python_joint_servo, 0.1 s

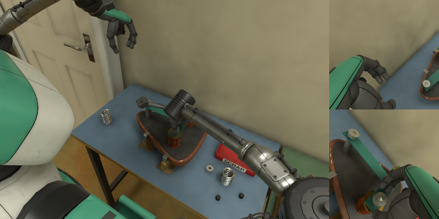R joints 126 54 -114 126 71 -58 60, 471 -106 976, -1 0 -100, 94 33 -1, 40, tips 15 19 124, 23 74 125, 6 74 125, -10 40 62, -21 39 57. L joints 121 46 -74 103 85 -92 47, 502 122 1196, 1 0 -100, -98 20 -1, 40, tips 15 -20 124, 24 -74 125, 6 -75 125, -10 -40 66, -22 -39 59. Torso joints 226. Base. Camera 36 -315 1514, 63 37 -69, 53 -85 2
right.servo_j([2.206, 0.946, -1.993, 2.205, 1.235, -1.013, 1.050])
right.gripper.move(0.040)
right.move_thumb(0.015, 0.019, 0.124)
right.move_index(0.023, 0.074, 0.125)
right.move_middle(0.006, 0.074, 0.125)
right.move_ring(-0.010, 0.040, 0.062)
right.move_little(-0.021, 0.039, 0.057)
left.servo_j([2.109, 0.796, -1.299, 1.800, 1.486, -1.601, 0.816])
left.gripper.move(0.040)
left.move_thumb(0.015, -0.020, 0.124)
left.move_index(0.024, -0.074, 0.125)
left.move_middle(0.006, -0.075, 0.125)
left.move_ring(-0.010, -0.040, 0.066)
left.move_little(-0.022, -0.039, 0.059)
torso.move(0.226)
base.move(0.000, 0.000, 0.000)

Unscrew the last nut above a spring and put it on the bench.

right.servo_j([2.196, 0.889, -1.981, 2.187, 1.189, -1.099, 1.232])
right.move_thumb(0.015, 0.018, 0.124)
right.move_index(0.023, 0.075, 0.125)
right.move_ring(-0.010, 0.040, 0.064)
right.move_little(-0.021, 0.039, 0.058)
left.servo_j([2.108, 0.794, -1.300, 1.799, 1.486, -1.601, 0.816])
left.move_thumb(0.015, -0.019, 0.124)
left.move_ring(-0.010, -0.040, 0.065)
left.move_little(-0.021, -0.039, 0.060)
